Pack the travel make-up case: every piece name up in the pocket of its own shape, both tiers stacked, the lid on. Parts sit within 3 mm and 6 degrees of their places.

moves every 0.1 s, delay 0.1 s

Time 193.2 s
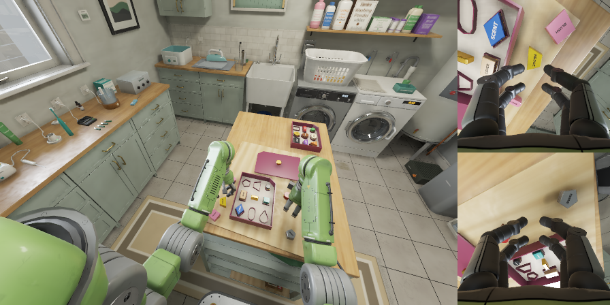C545 R572669339500600500434500425019t518483646i518517646m482517646r482483646e562632271 L496671358500600500401500486030t518523647i518477647m482477647r482523647e472633293 E515545

R510503501
hold
hold
hold
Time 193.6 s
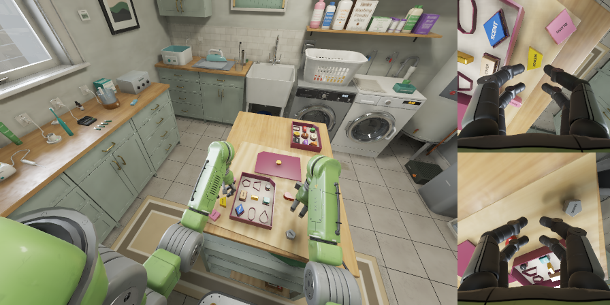C545 R577669338500600499433500426019t518483646i518517646m482517646r482483646e563631271 L496672358500600500401500486030t518523647i518477647m482477647r482523647e472633293 E515545

R501504502 L501511501t500502500i500497500m500498500r500503500
L500519501t500503500i500496500m500496500r500504500
L500523501i500497500m500497500
L501521502
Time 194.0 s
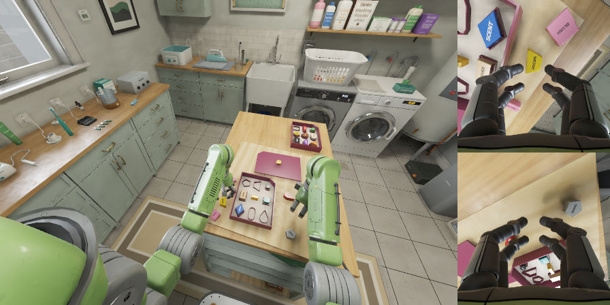C545 R577669338500600499433500426019t518483646i518517646m482517646r482483646e563631271 L495676358500600500401500486035t518525647i518475647m482475647r482525647e472635292 E515545

L502518502
L502515501
L502512501
L502509501
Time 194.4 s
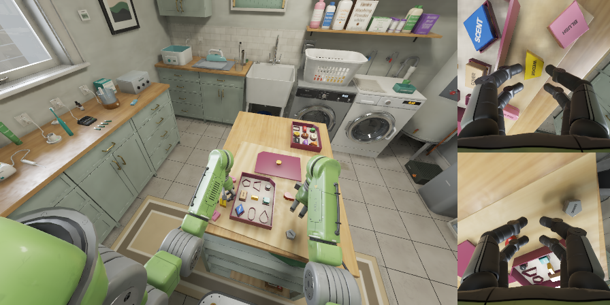C545 R577669338500600499433500426019t518483646i518517646m482517646r482483646e563632271 L495682358500600500401500486036t518526647i518474647m482474647r482527647e471638291 E515545

L502505502
hold
Re496490484 Le495492488
L501503502
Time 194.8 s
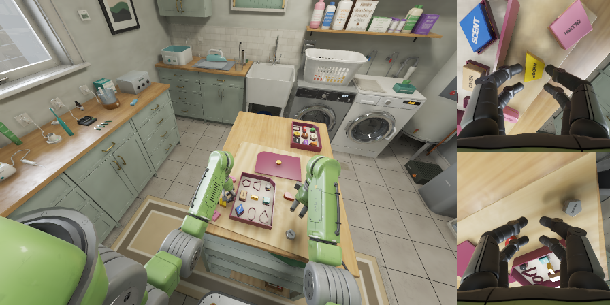C545 R577669338500600499433500426019t518483646i518517646m482517646r482483646e563631271 L495683358500600500401500486036t518526647i518474647m482474647r482527647e471638291 E515545

Le495494488
hold
hold
Lt500496500i500503500m500503500r500497500
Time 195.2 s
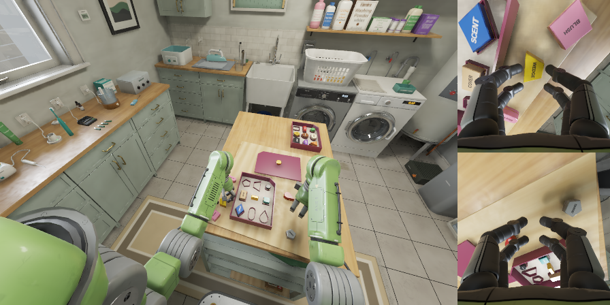C545 R577669338500600499433500426019t518483646i518517646m482517646r482483646e563629270 L495683358500600500401500486036t518526647i518474647m482474647r482527647e471637291 E515545

Lt500494500i500505500m500505500r500494500
Lt500494500
Li500505500m500505500r500495500
Lt500496498i500505498m500504498r500495498
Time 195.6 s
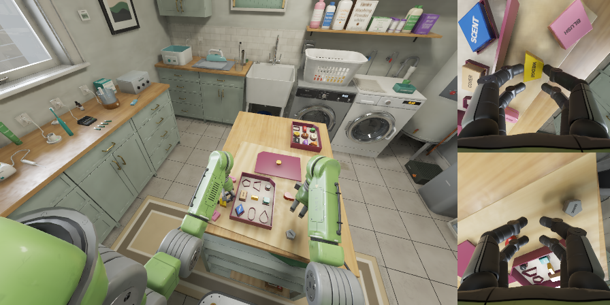C545 R577669338500600499433500426019t518483646i518517646m482517646r482483646e563629270 L495683358500600500401500486028t518521647i518477647m482478647r482522647e471637291 E515545

Lt500495498i500507498m500505498r500494498
L502502502t500493498i500508498m500506498r500494498
L502497502
L502490502i500508498
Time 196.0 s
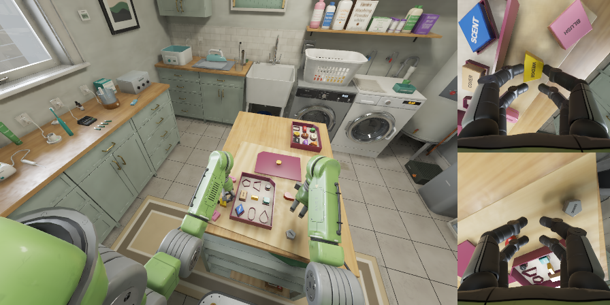C545 R577669338500600499433500426019t518483646i518517646m482517646r482483646e563629270 L495683358500600500401500486026t518520647i518478647m482484645r482515645e471637291 E515545

L502481502499501500500m500501500
L503475502
L509475506501502499500
L518481510503504498500t500495498i500508498m500499500r500501500
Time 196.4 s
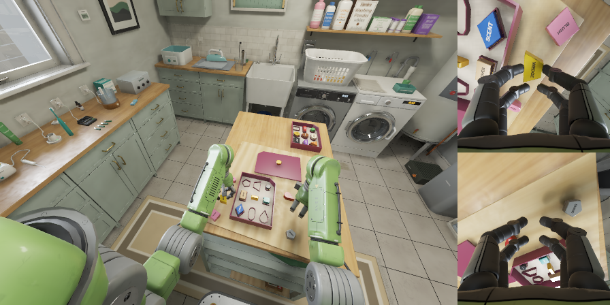C545 R577669338500600499433500426019t518483646i518517646m482517646r482483646e563629270 L496674358500600500401500487026t518520647i518478647m482486644r482514645e472633292 E515545

L530491516504506497500i500507498
L540499521506509496500t500496499m500499501
L550502526508511495500t500495499i500508498
L557503529510512494500i500509498m500501500r500499500
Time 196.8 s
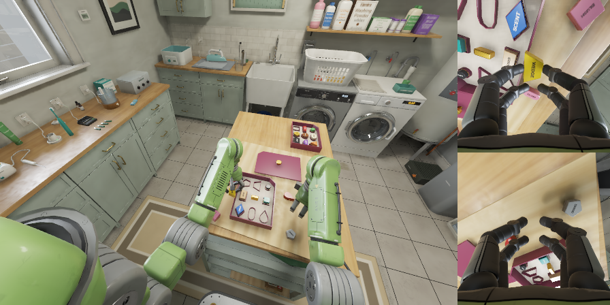C545 R577669338500600499433500426019t518483646i518517646m482517646r482483646e563629270 L508669365505600507400505497026t518520647i518478647m482485645r482515645e476631297 E515545

L558503530510511494500
L555503529509510494500i500508498
L547502525508508496500t500496498i500506498m500499500r500502500
L537503519506506497500t500496499i500505499m500497501r500503501
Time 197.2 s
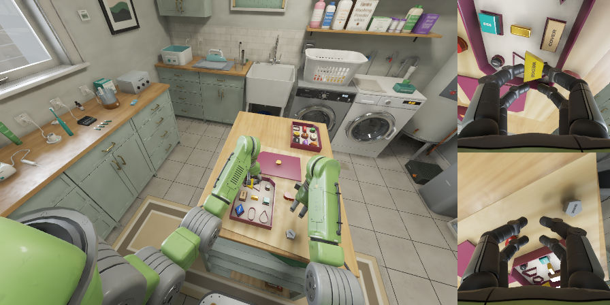C545 R577669338500600499433500426019t518483646i518517646m482517646r482483646e563629270 L530669376514598517402512513026t518520647i518478647m482485645r482514645e484630304 E515545

L524503513t500497499i500504499m500496501r500504501
L514503508502501499500t500495498i500506498m500499500r500500501
L507503505t500494498i500508497m500502499r500498499
Li500509497m500503499r500497499
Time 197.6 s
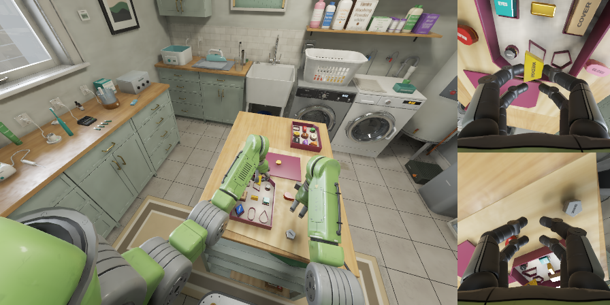C545 R577670338500600499433500426019t518483646i518517646m482517646r482483646e563629270 L539669380516597521402513517026t518520647i518478647m482483645r482517646e489627308 E515545

hold
Li500508498
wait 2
L501511502501501499500
L500519501501502498500
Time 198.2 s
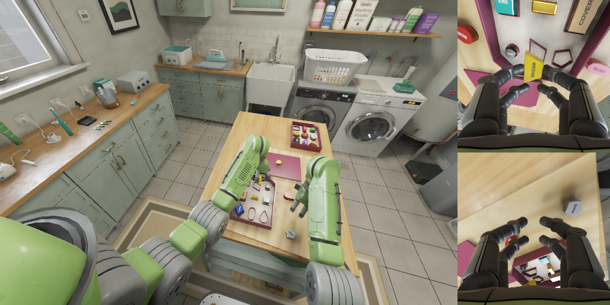C545 R577669338500600499433500426019t518483646i518517646m482517646r482483646e563629270 L539669380517596521402513517026t518520647i518478647m482485645r482514645e490627308 E515545

L500524501
L501521502
L502516503
L502512502
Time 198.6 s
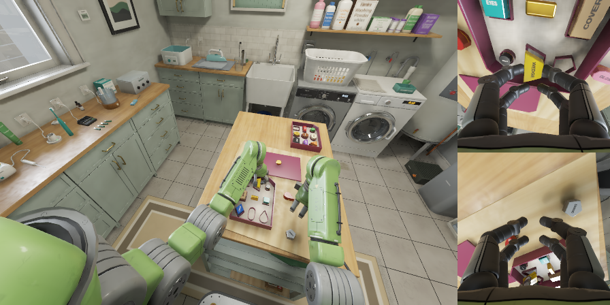C545 R577669338500600499433500426019t518483646i518517646m482517646r482483646e563629270 L538676380519596522403515519026t518520647i518478647m482485645r482514645e488630306 E515545

hold
L502505502
hold
hold
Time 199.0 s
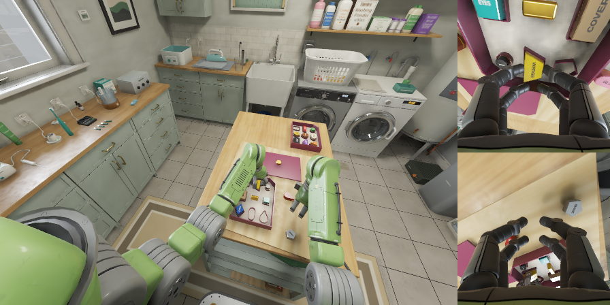C545 R577669338500600499433500426019t518483646i518517646m482517646r482483646e563629270 L538679380519596522403515519026t518520647i518478647m482485645r482514645e488631306 E515545

hold
Lt500497499i500504499
Lt500501500i500501500
Li500499500m500499500r500501500
L502503502t500502500i500498500m500498500r500502500
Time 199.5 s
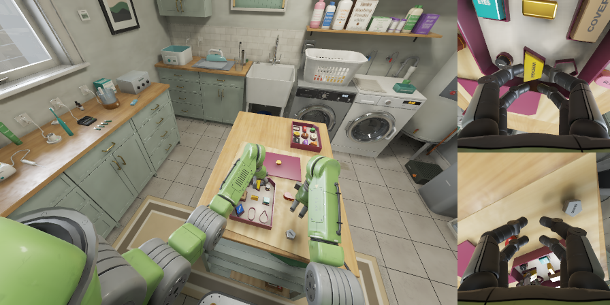C545 R577669338500600499433500426019t518483646i518517646m482517646r482483646e563629270 L538679380519596522403515519027t518521647i518478647m482485645r482514645e488631306 E515545

Lt500502500i500497500m500497500r500503500
Lt500503500i500497500m500496500r500504500
Lt500503500m500494501r500506501
Li500500499m500494502r500507502
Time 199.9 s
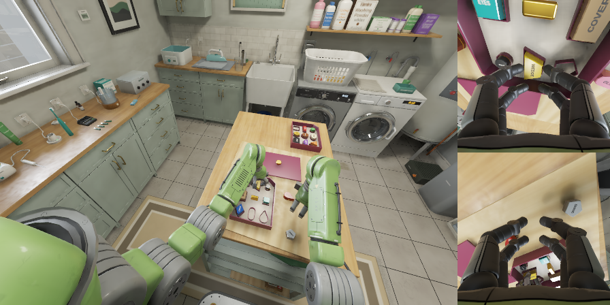C545 R577669338500600499433500426019t518483646i518517646m482517646r482483646e563629270 L538679380519596522403515519032t518523647i518475647m482483645r482517645e488631306 E515545

Li500501500m500494502
Lm500496501r500504501
L502500502
L502495502
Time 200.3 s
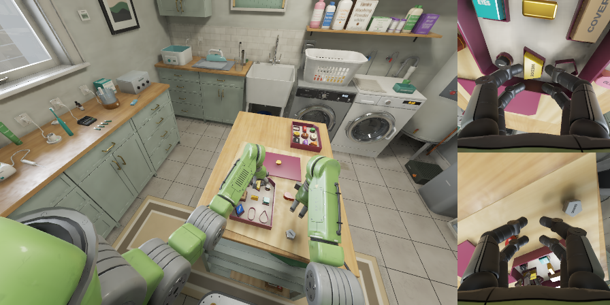C545 R577669338500600499433500426019t518483646i518517646m482517646r482483646e563629270 L538679380519596522403515519035t518525647i518475647m482476647r482524646e488631306 E515545

R501503506 L502488503m500499500r500501500
R501502512 L501482503500499500500
R500502524500499500500 L496481505498494500500
R499503539501498500500 L488488506496488499500
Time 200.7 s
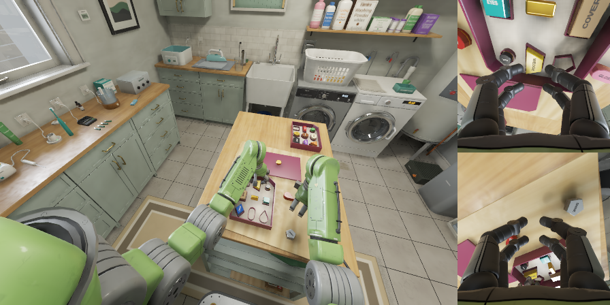C545 R577669340500600499433500426019t518483646i518517646m482517646r482483646e563628272 L538674380519596522403515519034t518525647i518475647m482475647r482525647e488630306 E515545

R498504548501497501500 L479494510493480499500
R498504549 L469501513490471499500e487497501
R499505540501498500500 L460502516488464499500e485496505
R500508527 L453503517488458499500e483496506
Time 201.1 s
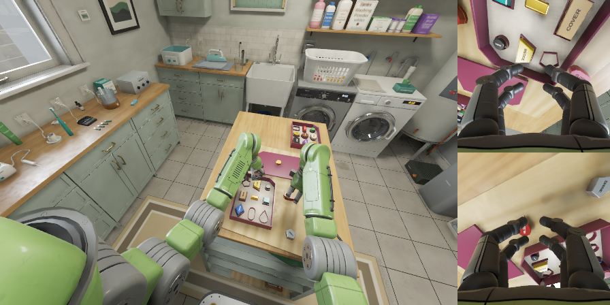C545 R576670356499600499436499424019t518483646i518517646m482517646r482483646e564624286 L529669383515597518402517491034t518525647i518475647m482475647r482525647e486628309 E515545

R500510514 L449502517488455501500
R501508506 L448501518489454502500
L449503518490457503500
L452503518492461504500
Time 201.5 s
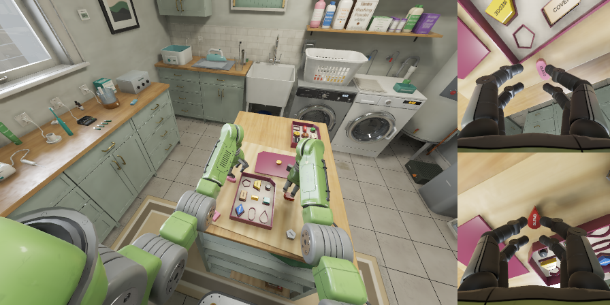C545 R575671362500600500436500423019t518483646i518517646m482517646r482483646e565623291 L508669388507599508426511433034t518525647i518475647m482475647r482525647e480624316 E515545

L458503517494468504500
L467503515496477503500
L477503511497486502500
L488503507499494502500
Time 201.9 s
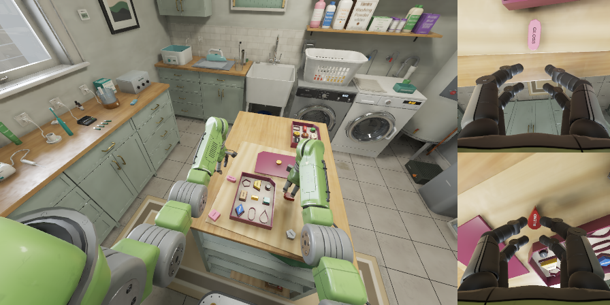C545 R575672362500600500436500423019t518483646i518517646m482517646r482483646e565623291 L490669393501600501464501407034t518525647i518475647m482475647r482525647e474620322 E515545

L496503505500498501500
L500503504
hold
hold
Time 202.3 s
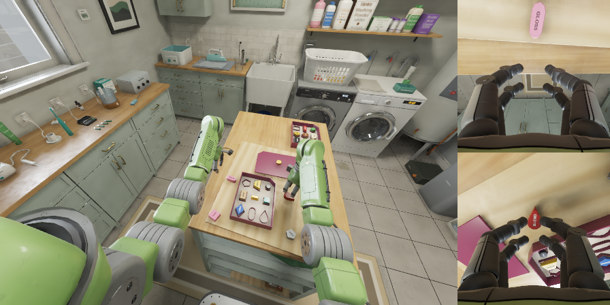C545 R575672362500600501436500423019t518483646i518517646m482517646r482483646e565623291 L486669394500600500470500405034t518525647i518475647m482475647r482525647e473619324 E515545

hold
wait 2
L502502503
hold
hold
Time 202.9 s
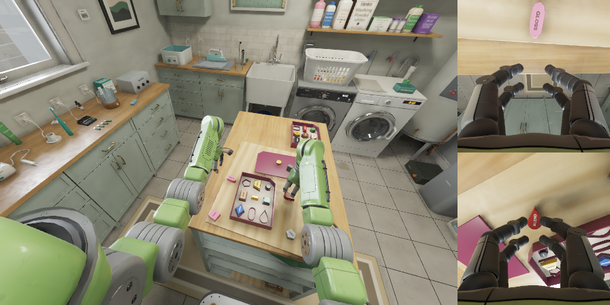C545 R575672362500600501436500423019t518483646i518517646m482517646r482483646e565623291 L486669394500600500470500405034t518525647i518475647m482475647r482525647e473619323 E515545

hold
R501511502499500500500t500494500i500506500m500506500r500494500
R500519502t500491500i500508500m500509500r500491500
R500523502
R501522502
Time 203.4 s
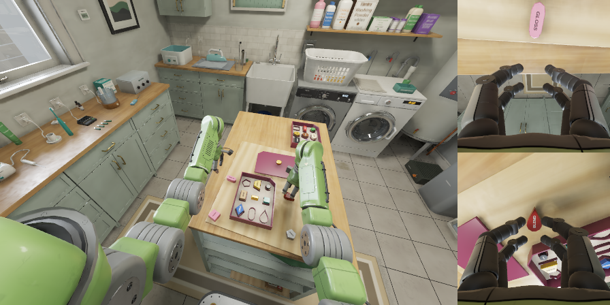C545 R575675362500600500436500423027t518478646i518521646m482521647r482479646e565624291 L486669394500600500470500405034t518525647i518475647m482475647r482525647e473619323 E515545

R502519502i500502500
R502516502
R502512503
R501509503
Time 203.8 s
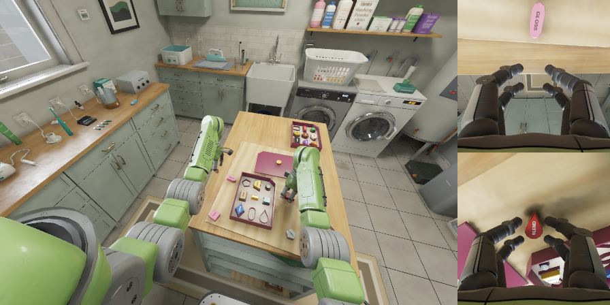C545 R575681362500600500436500423035t518474646i518525646m482526647r482474646e564626290 L486669394500600500470500405034t518525647i518475647m482475647r482525647e472619323 E515545

hold
hold
hold
Rt500505500i500495500m500495500r500505500
Rt500511500i500489500m500489500r500511500
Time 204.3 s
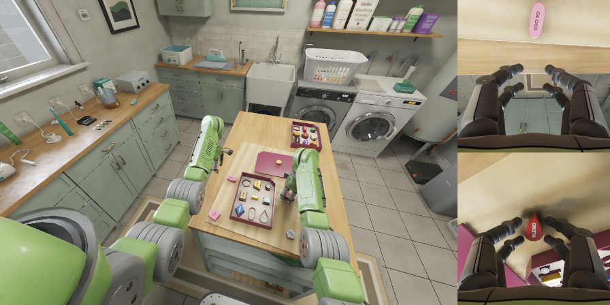C545 R575683362500600500436500423036t518474646i518526646m482526647r482474646e564627290 L486669394500600500470500405034t518525647i518475647m482475647r482525647e473619323 E515545

Rt500511500i500488500m500488500r500511500
Rt500501500i500498500m500498500r500502500
Rt500503499i500493498m500493498r500506498
hold
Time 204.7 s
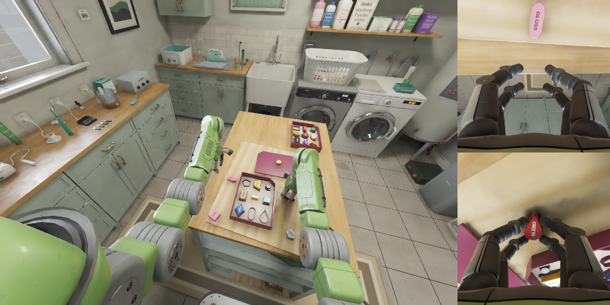C545 R575683362500600500436500423019t518483646i518517647m482518647r482482647e564627290 L486669394500600500470500405034t518525647i518475647m482475647r482525647e472619323 E515545

R502501503t500505499m500493498r500507498
R502495503
R501487503m500496499
R501478502500499500500
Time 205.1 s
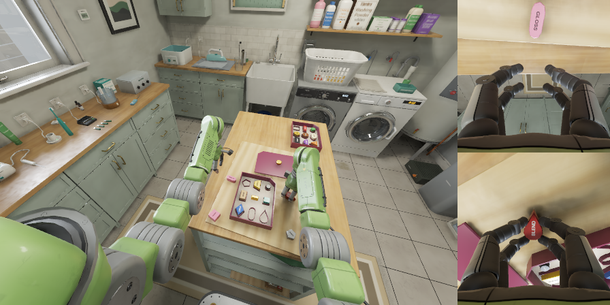C545 R575681362500600500436500423016t519484646i518515646m482515646r482484646e564626290 L486669394500600500470500405034t518525647i518475647m482475647r482525647e472619323 E515545

R499475501499496500500i500494498r500504499
R497478500499491499500
R492486496498483498500
R487495492497475498500t500503499i500495498m500497499r500503499
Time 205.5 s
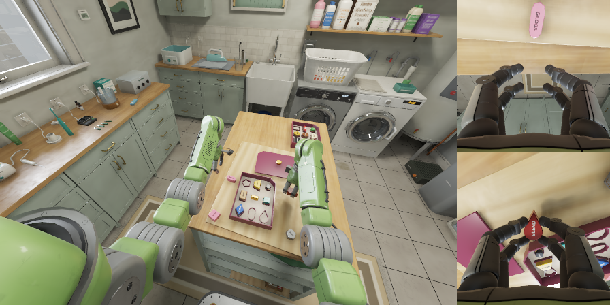C545 R574670361501600500443500418016t519484646i518515646m482515646r482484646e564623290 L486669394500600500470500405034t518525647i518475647m482475647r482525647e472619323 E515545

R482501489495466497500t500502499i500496498m500498499
R478503486494459497500
R476503484493455497500i500496499
R475503483493453498500t500503499m500497499
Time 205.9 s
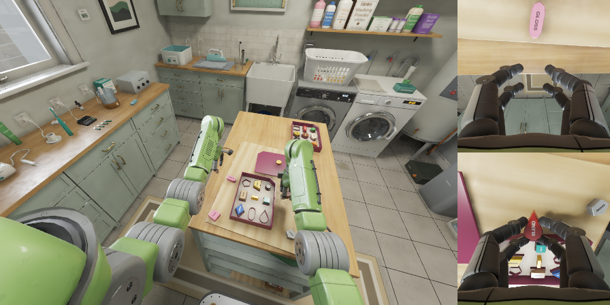C545 R566669355507600495490496401016t519484646i518516646m482515646r482484646e559621286 L486669394500600500470500405034t518525647i518475647m482475647r482525647e473619323 E515545

R474503483492453498500t500504499i500495499m500496499r500504499
R474503483490453498500i500494498
R475503483489454499500
R475503483489454500500
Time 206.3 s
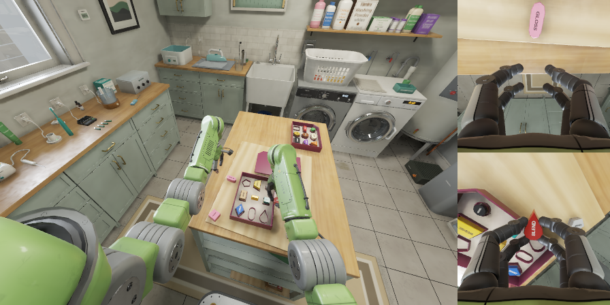C545 R555669347515598491553484417016t519484646i518516646m482515646r482484646e553619281 L486669394500600500470500405034t518525647i518475647m482475647r482525647e473619324 E515545

R475503483489456501500
R476503484489461501500
R480503486490469501500
R484503490493477500500
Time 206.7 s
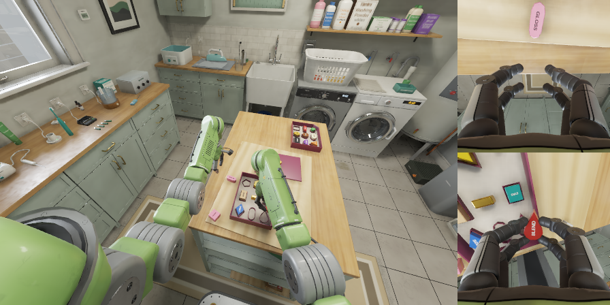C545 R545669339522597487590475463015t519484646i518516646m482515646r482484646e549615276 L486669394500600500470500405034t518525647i518475647m482475647r482525647e473619324 E515545

R489502494495486500500
R494503497497493501500t500502499i500496499m500498499r500503499
R498502500
hold
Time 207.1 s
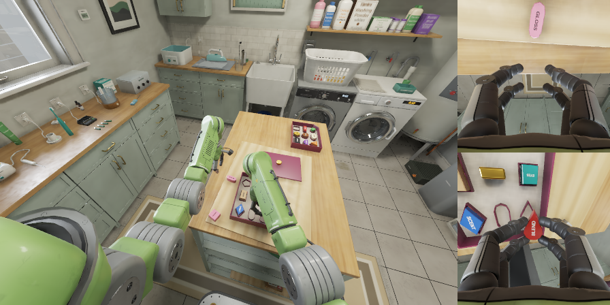C545 R541669335524596485595474482016t519484646i518516646m482515646r482484646e546613274 L486669394500600500470500405034t518525647i518475647m482475647r482525647e473619324 E515545

hold
hold
R500512501501500501500
R499521500502500501500
R499525499
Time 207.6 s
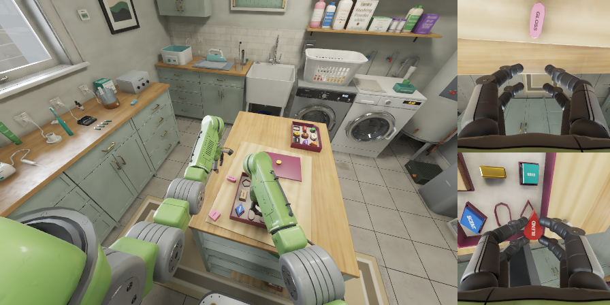C545 R541670335523596486595475481016t519484646i518516646m482515646r482484646e547614274 L486669394500600500470500405034t518525647i518475647m482475647r482525647e473619324 E515545

R500521501
R501517502
R501512502
R501507502
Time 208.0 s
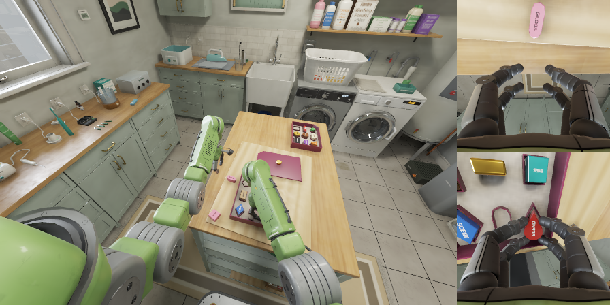C545 R540678335523596487595475481016t519484646i518516646m482515646r482484646e547618272 L486669394500600500470500405034t518525647i518475647m482475647r482525647e473619324 E515545

R500505502
hold
hold
hold
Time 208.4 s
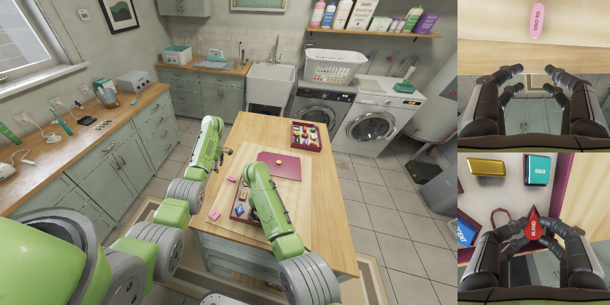C545 R540679335523597487595475481016t519484646i518516646m482515646r482484646e547619272 L486669394500600500470500405034t518525647i518475647m482475647r482525647e473619324 E515545

Rt500501500i500498500m500499500r500501500
R501503502t500501500i500499500m500499500r500501500
Rt500499500i500501500m500501500r500499500
Rt500498500i500502500m500502500r500498500
Rt500497500i500503500m500503500r500497500
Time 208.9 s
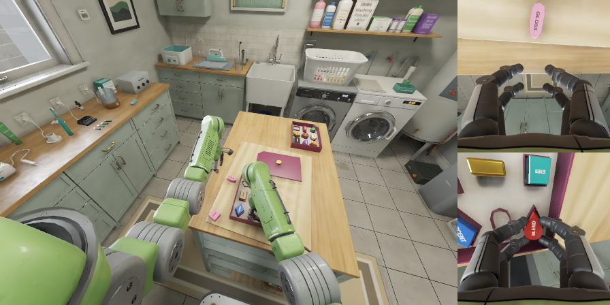C545 R540680335523597487595475481018t519483646i518517647m482516646r482484646e547619272 L486669394500600500470500405034t518525647i518475647m482475647r482525647e473619324 E515545

Rt500497500i500503500m500503500r500497500
Rt500497500i500504500m500504500r500496500
Rm500504500
Rt500498500
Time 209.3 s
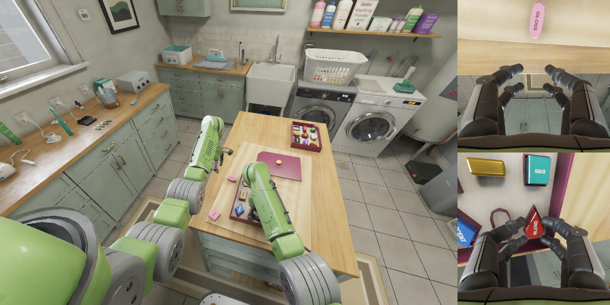C545 R540680335523597487595475481025t519479646i518521647m482520646r482480646e547619272 L486669394500600500470500405034t518525647i518475647m482475647r482525647e473619324 E515545

Rr500498500
R501499502i500501500 L505502502500501500500
R501494502 L510502500500503500500
R501487502 L521503496500506501500
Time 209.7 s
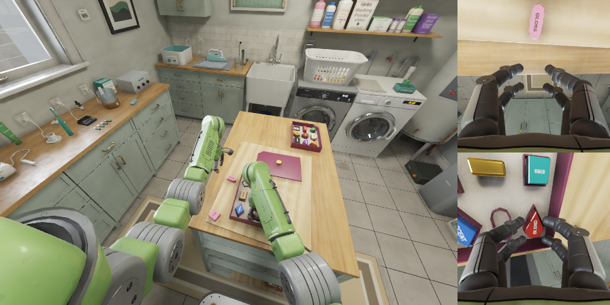C545 R540679334523597487595475481028t519478646i518522647m482522646r482478646e547619272 L486669394500600500470500405034t518525647i518475647m482475647r482525647e473619323 E515545

R502480502501501500500 L534503491499509501500
R505480501502506500500 L542504489499510501500
R510486500503513500500 L541504489500508500500
R516494500505521500500 L533506492500505500500
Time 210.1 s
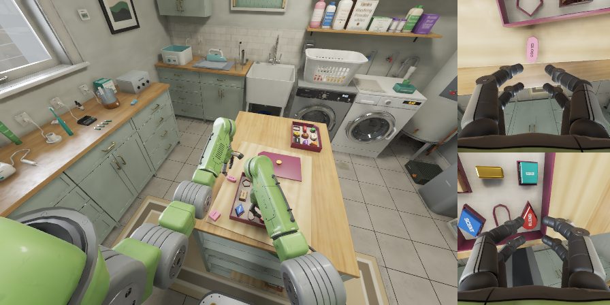C545 R541671334522597488594476475029t519478646i518522647m482522646r482477646e547615271 L500669389499600500458500409034t518525647i518475647m482475647r482525647e478620321 E515545

R523499500508530500500 L520508497
R529502499509538500500 L510509501
R533503498510543500500 L504508503
R535503498510546500500 L503506503
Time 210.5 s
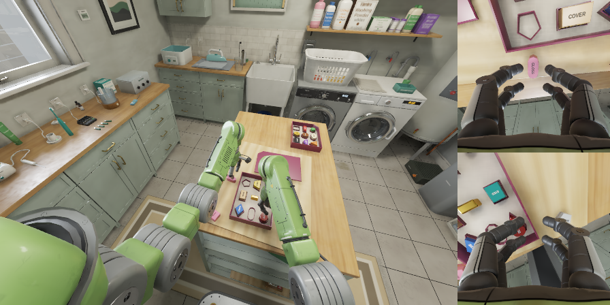C545 R551669333517598491573481434029t519478646i518522647m482522646r482477646e551618268 L506671387500600500455500411034t518525647i518475647m482475647r482525647e482621319 E515545

R535503497509547501500 L502504503500501500500
R535502497508547501500
R536503497507547501500
R536503497506547502500
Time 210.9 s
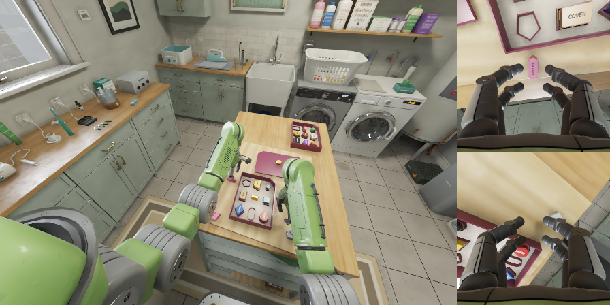C545 R565669332510599495516493402029t519478646i518522647m482522646r482477646e556624264 L506671387500600500455500411034t518525647i518475647m482475647r482525647e482621319 E515545

R536503498506547503500
R535503498505545503500
R534503498504541503500
R530503498502533502500e506502487
